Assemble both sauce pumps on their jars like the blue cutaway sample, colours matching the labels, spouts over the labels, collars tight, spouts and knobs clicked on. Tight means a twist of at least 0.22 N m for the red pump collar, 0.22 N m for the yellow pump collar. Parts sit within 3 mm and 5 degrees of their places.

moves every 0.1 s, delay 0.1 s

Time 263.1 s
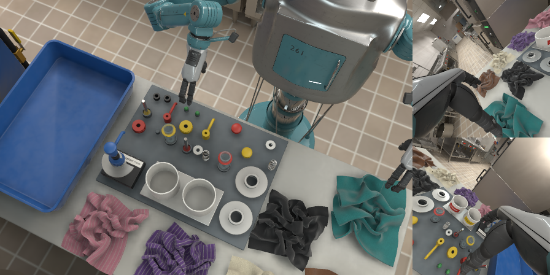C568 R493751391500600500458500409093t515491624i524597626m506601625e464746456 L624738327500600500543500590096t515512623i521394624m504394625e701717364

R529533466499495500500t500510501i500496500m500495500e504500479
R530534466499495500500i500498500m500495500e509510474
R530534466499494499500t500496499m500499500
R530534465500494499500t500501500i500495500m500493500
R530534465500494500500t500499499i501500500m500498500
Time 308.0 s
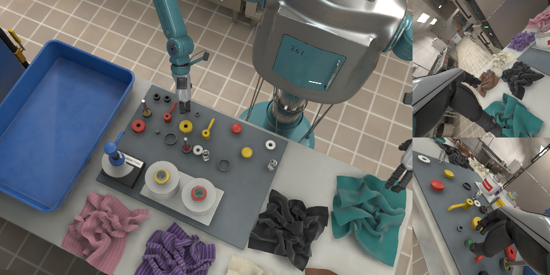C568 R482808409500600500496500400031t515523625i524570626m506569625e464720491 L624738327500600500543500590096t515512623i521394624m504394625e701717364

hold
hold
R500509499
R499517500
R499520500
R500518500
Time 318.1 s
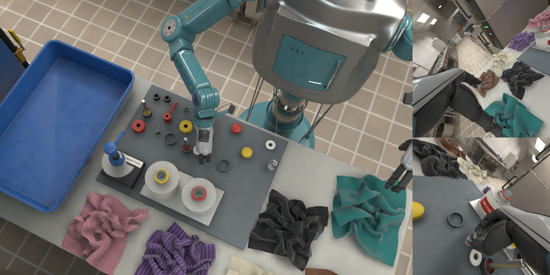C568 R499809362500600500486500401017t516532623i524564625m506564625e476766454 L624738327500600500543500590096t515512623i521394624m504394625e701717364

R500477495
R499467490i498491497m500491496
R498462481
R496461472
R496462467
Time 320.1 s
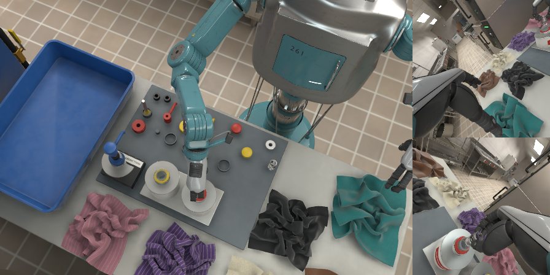C568 R494773322500600500487500401017t515531624i524563625m506563625e485748414 L624738327500600500543500590096t515512623i521394624m504394625e701717364

R500511502
R499510501
R500511500
R500510499
R500506500
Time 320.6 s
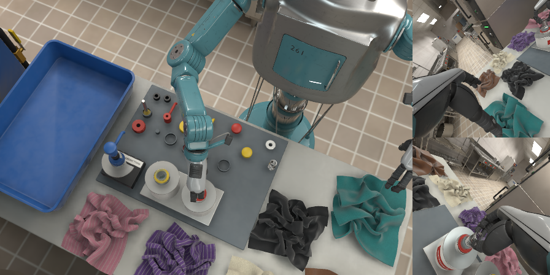C568 R494778322499600499487498401017t515531624i524563625m506563625e484750416 L624738327500600500543500590096t515512623i521394624m504394625e701717364

R500502500
hold
hold
R500507500
R500513500
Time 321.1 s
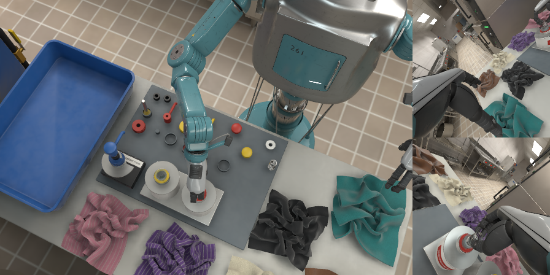C568 R494780322500600498487498401017t515531624i524563625m506563625e485750416 L624738327500600500543500590096t515512623i521394624m504394625e701717364

R500514500501500499500
R500511500
R501507500
R500503500
hold
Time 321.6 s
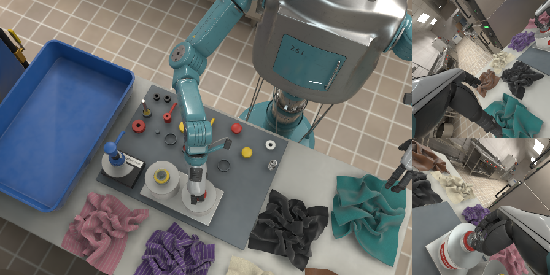C568 R494785322500600499487499401017t515531624i524563625m506563625e485752417 L624738327500600500543500590096t515512623i521394624m504394625e701717364

hold
Rt500512497i499494498m500494498
Rt500504499i500498499m500498499
Rt500499500i500501500m500501500
Ri500502500m500501500
Rt500499500i500502500m500502500
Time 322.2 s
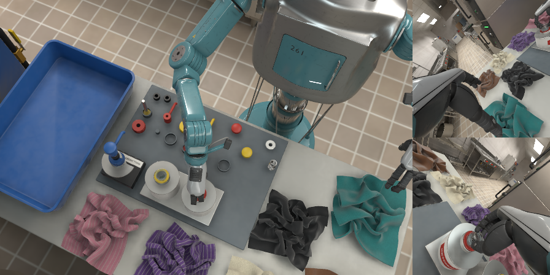C568 R494785322500600499487499401021t515529624i524564625m506565625e485752417 L624738327500600500543500590096t515512623i521394624m504394625e701717364

Rt500498500i500502500m500502500
Rt500494500i500506500m500506500
Rt501491500i500508500m500508500
hold
hold
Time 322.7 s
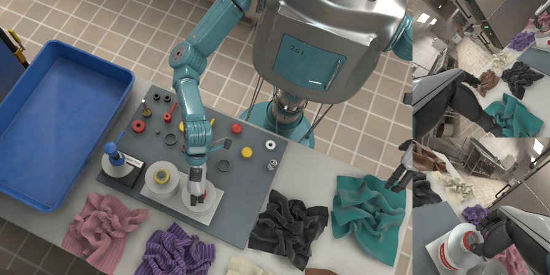C568 R494785322500600499487499401037t515521624i524573625m506573625e485752417 L624738327500600500543500590096t515512623i521394624m504394625e701717364

hold
hold
R501499500
R503491501
R507483503
R518485509
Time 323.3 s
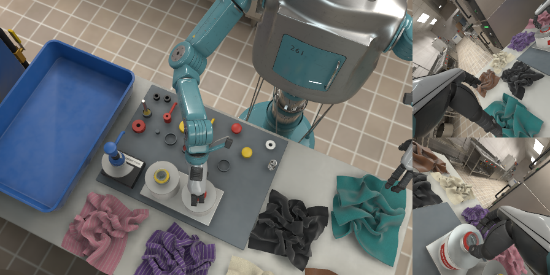C568 R495781323500600499487499401039t515520624i524574625m506574625e485751417 L624738327500600500543500590096t515512623i521394624m504394625e701717364

R530493515
R541504520
R546512522
R548518524
R547519524
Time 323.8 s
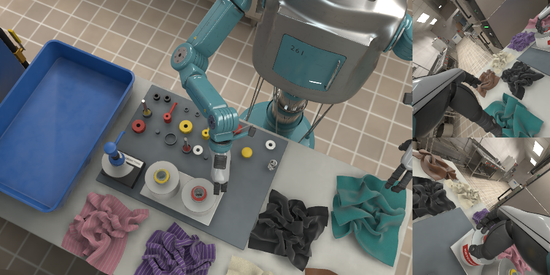C568 R516784333500600499486499401039t515520624i524574625m506574625e488759420 L624738327500600500543500590096t515512623i521394624m504394625e701717364

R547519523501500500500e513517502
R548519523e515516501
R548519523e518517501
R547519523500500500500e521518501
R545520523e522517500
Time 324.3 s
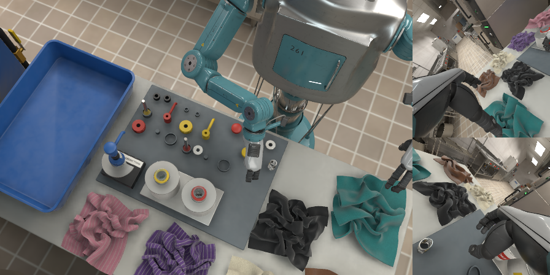C568 R541793345500600499486499401039t515520624i524574625m506574625e496768421 L624738327500600500543500590096t515512623i521394624m504394625e701717364

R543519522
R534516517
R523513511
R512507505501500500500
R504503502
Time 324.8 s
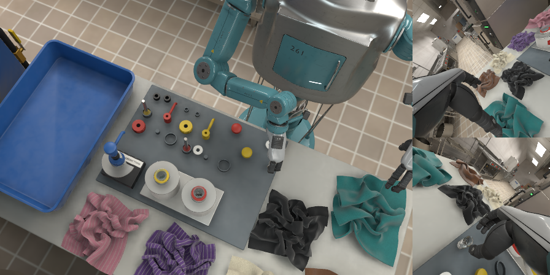C568 R556801353500600499486499401039t515519624i524574625m506574625e505774421 L624738327500600500543500590096t515512623i521394624m504394625e701717364

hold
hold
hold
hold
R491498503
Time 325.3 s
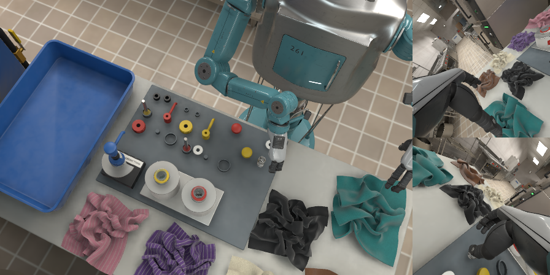C568 R556801353500600500486500401039t515519624i524574625m506574625e505774421 L624738327500600500543500590096t515512623i521394624m504394625e701717364

R481497506
R478499508
R480502507
R488503504
R496501501
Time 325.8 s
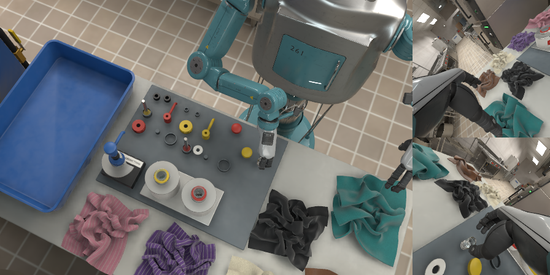C568 R547801356500600500486500401039t515519624i524574625m506574625e498774427 L624738327500600500543500590096t515512623i521394624m504394625e701717364

hold
hold
R500509500
R501517500
R501520500
R500518500
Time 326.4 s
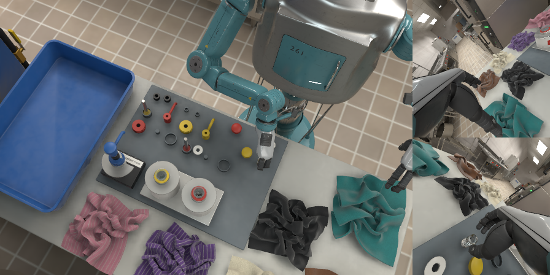C568 R548806356500600500486500401039t515519624i524574625m506574625e498775429 L624738327500600500543500590096t515512623i521394624m504394625e701717364

R500511500
R500504500
hold
hold
Rt500505500i500495500m500494500
Rt500511500i500489500m500488500
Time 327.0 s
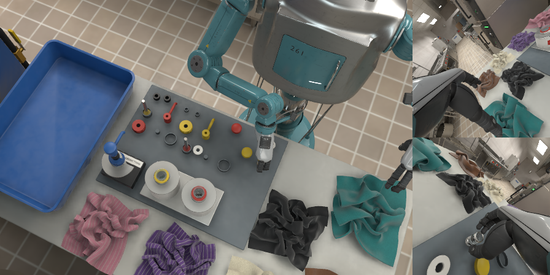C568 R548809356500600500486500401039t515520624i524574625m506574625e499776430 L624738327500600500543500590096t515512623i521394624m504394625e701717364

Rt500511500i500488500m500488500
Rt500510500i500489500m500494500
Rt500502500i500495500m500499499
Rt500502499i499499499m500497498
Rt501509497i498497498m500493497
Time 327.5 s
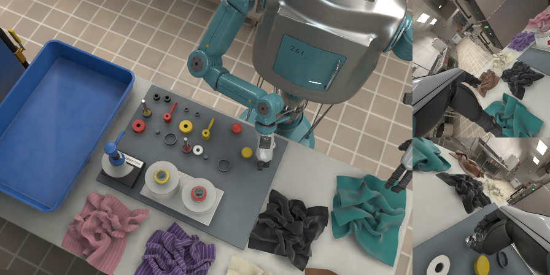C568 R548809356500600500486500401020t515528625i525562626m506564626e499776430 L624738327500600500543500590096t515512623i521394624m504394625e701717364

Rt501513496i498495498m500493498
R499496500
R497487499m500493498e495494495
R490478497i499494498e490489494
R478473495t501512497i499493498
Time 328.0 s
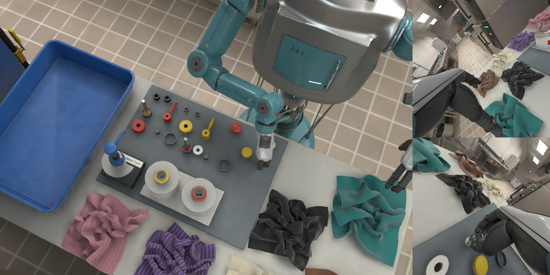C568 R547806356500600500486500401018t516530624i524562625m506562626e497774428 L624738327500600500543500590096t515512623i521394624m504394625e701717364

R466472492
R457475490t501513496m500492497
R453478488
R452479488
R452479489t501515496i499493498
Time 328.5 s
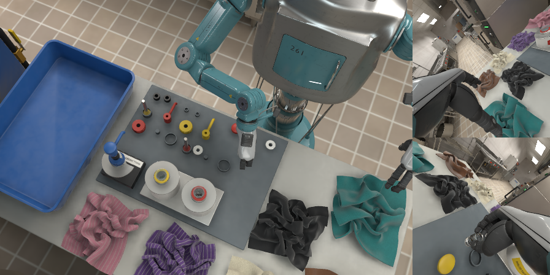C568 R527793351500600500486500401017t516529624i524562625m506562626e485765430 L624738327500600500543500590096t515512623i521394624m504394625e701717364

R452480489t501517495i499492497m499491496
R452479488
R452479488
R452479488
R452479489
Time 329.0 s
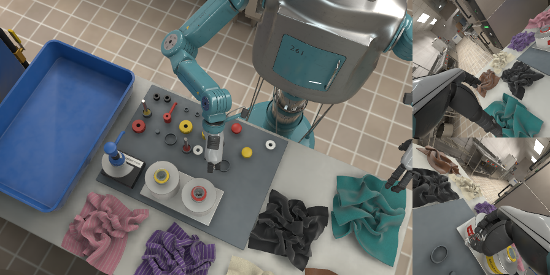C568 R501782345500600500486500401017t516530624i524561625m505562625e476756433 L624738327500600500543500590096t515512623i521394624m504394625e701717364

R452479489499500500500
R452480489
R452482488
R452486488
R458491490
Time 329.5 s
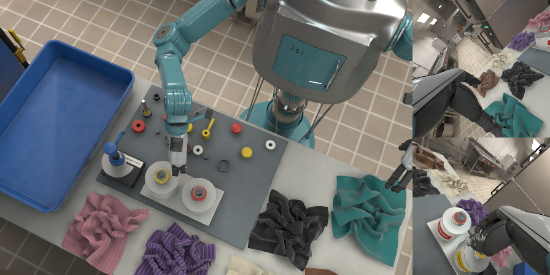C568 R476772339500600500486500401017t516530624i524561625m505562625e472747431 L624738327500600500543500590096t515512623i521394624m504394625e701717364

R469496493
R481501495
R492505498
R498506500
R500504500
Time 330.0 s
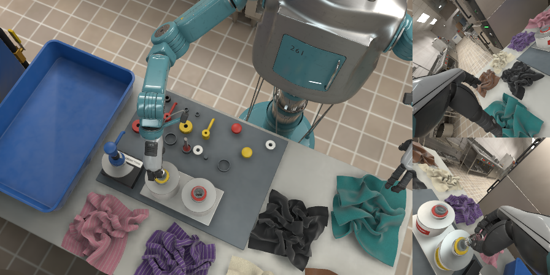C568 R464771336500600499486499401017t516530624i524561625m505562625e472745429 L624738327500600500543500590096t515512623i521394624m504394625e701717364

hold
hold
hold
R501504500501500502500e498498501
R502509500501500504500
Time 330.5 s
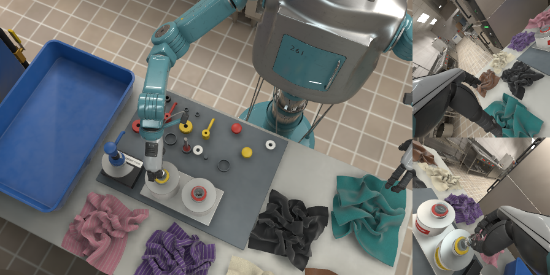C568 R464773336499600500486500401017t516530624i524561625m505562625e472745429 L624738327500600500543500590096t515512623i521394624m504394625e701717364

R501511500
R501510500
R500510500
R500510500
R500506500
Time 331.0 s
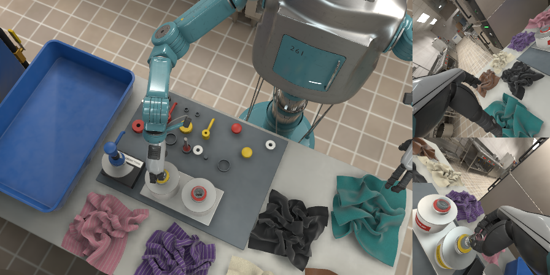C568 R464778336497600500486500401017t516530624i524561625m505562625e472747430 L624738327500600500543500590096t515512623i521394624m504394625e701717363

hold
hold
R500507500
R500513500
R500515500
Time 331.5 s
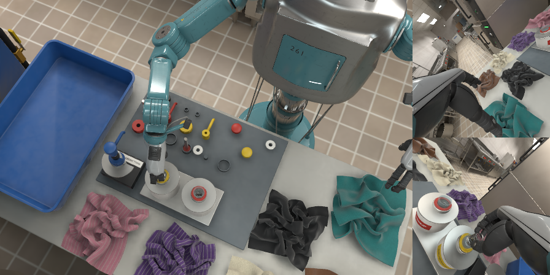C568 R464781336497600500486500401017t516530624i524561625m505562625e473748431 L624738327500600500543500590096t515512623i521394624m504394625e701717363

R500512500500500501500
R500507500
hold
hold
Rt500513496i499494498m500493497
Rt500504499i500498499m500498499
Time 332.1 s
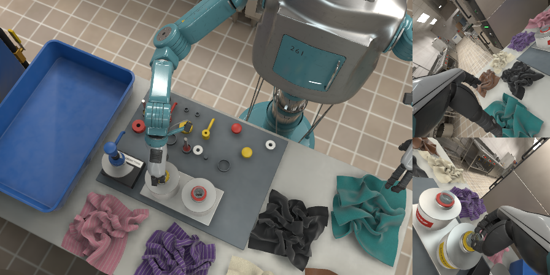C568 R464785336496600500486500401017t515530624i524561625m505562625e473749431 L624738327500600500543500590096t515512623i521394624m504394625e701717363

Rt500499500i500501500m500501500
Rt500499500i500501500m500501500
Rt500499500i500502500m500502500
Rt500498500i500502500m500502500
Rt500494500i500507500m500507500
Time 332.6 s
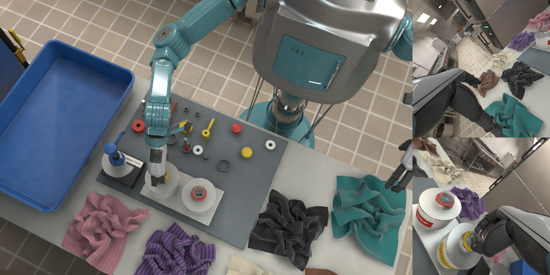C568 R464785336496600500486500401022t515527624i525564625m505565626e473749431 L624738327500600500543500590096t515512623i521394624m504394625e701717363

Rt500494500i499507500m500507500
Rt500497500
Rt500499500m501502499
R500499500
R501492502i500501500m501500500
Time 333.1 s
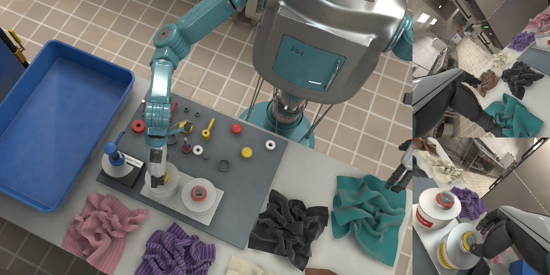C568 R464784336496600500486500401034t515522624i524571625m506571625e473749431 L624738327500600500543500590096t515512623i521394624m504394625e701717363

R503485505
R507484513500500499500
R512488523
R517498533500500499500
R521506540500500498500
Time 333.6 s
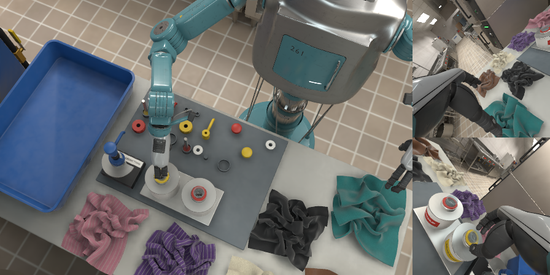C568 R469779345496600500486499401034t515522624i524571625m507571625e469749439 L624738327500600500543500590096t515512623i521394624m504394625e701717364

R523511542
R523514542501500498500
R521517539501500498500
R518519534500499498500
R513519524500499498500
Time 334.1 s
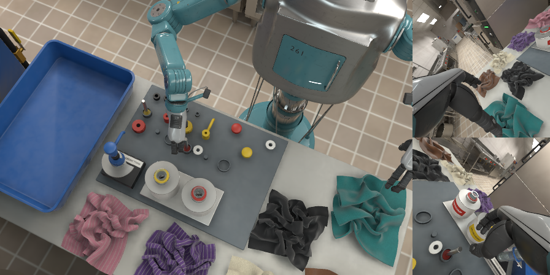C568 R481786366499600499486499401034t515522624i524571625m507571625e466752460 L624738327500600500543500590096t515512623i521394624m504394625e701717364

R508517514
R503510505
R501504501
hold
hold
R500506500t500502500i500499500m500497500
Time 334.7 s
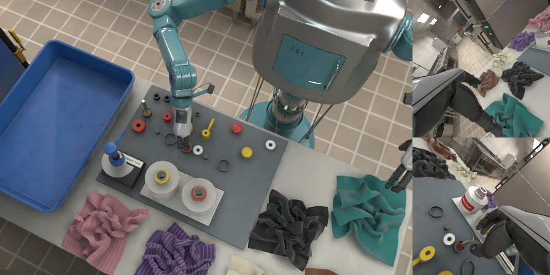C568 R483791370500600500487500401034t515522624i524571625m507571625e466752464 L624738327500600500543500590096t515512623i521394624m504394625e701717363

R500512500t500501500i500501500m500499500
R500518500t501507499i500497500m500496499
R500519500t500503500m500498500
R500517500t500504499i500498500m500497499
R500513500t500499501m500500501
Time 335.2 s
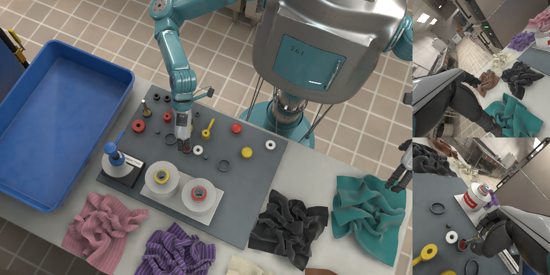C568 R483798370500600500487500401027t516527624i524569625m507568625e468755464 L624738327500600500543500590096t515512623i521394624m504394625e701717363

R500507500t500502500i500499500m500499500
R500503500t500507499i499496500m500496499
Rt500501500i500501500m500499500
Rt500497501i500500501m500502501
Rt500499501i501499501m500499501
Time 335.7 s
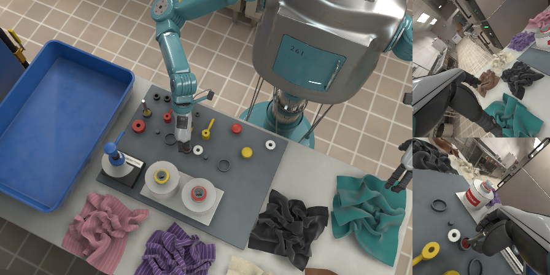C568 R483801370500600500487500401022t515530624i523568625m507565625e468756465 L624738327500600500543500590096t515512623i521394624m504394625e701717363

Rt500503500i500496500m500495500
Rt500505500i500494500
Rt500504500i500494500m500494500
Rt500503500i500494500m500495500
Rt500504500i500494500m500495500
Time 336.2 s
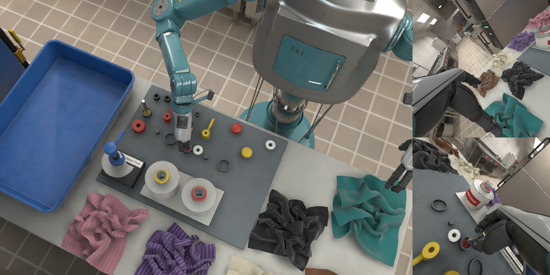C568 R483801370500600500487500401014t516532624i524562626m507560625e468756465 L624738327500600500543500590096t515512623i521394624m504394625e701717363

Ri500494500m500494500
Rt500504500i500494500m500495500
Rt499499500i500493500m500499500
Rt500503499i499498499m500498499
Rt500508498i499498498m499496498
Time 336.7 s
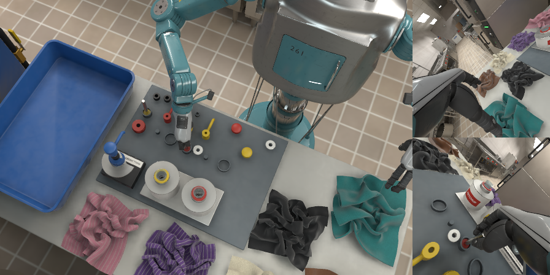C568 R483801370500600500487500401006t515534625i524554627m507556626e468756465 L624738327500600500543500590096t515512623i521394624m504394625e701717363

Rt501509497
R500498500
R500490500t501508498i499496499m500495498
R500479498t500507498
R502468491e495489486
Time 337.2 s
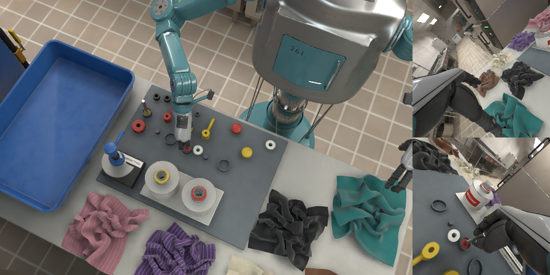C568 R483798370500600500487500401004t516536624i524554625m506555626e468755464 L624738327500600500543500590096t515512623i521394624m504394625e701717363

R504461481
R508461469
R510464461
R511466457501501500500
R511466457
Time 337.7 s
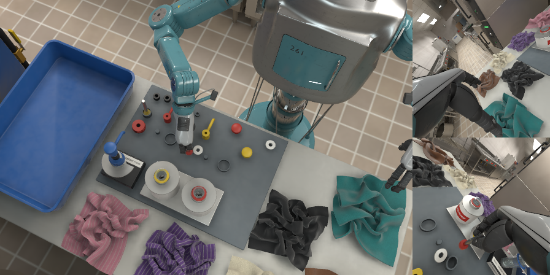C568 R486779355500600500487500401004t516536624i524554625m506555626e469752443 L624738327500600500543500590096t515512623i521394624m504394625e701717363

R512466457
R511467457
R511473455
R511480455
R510490462t500509497m500494497
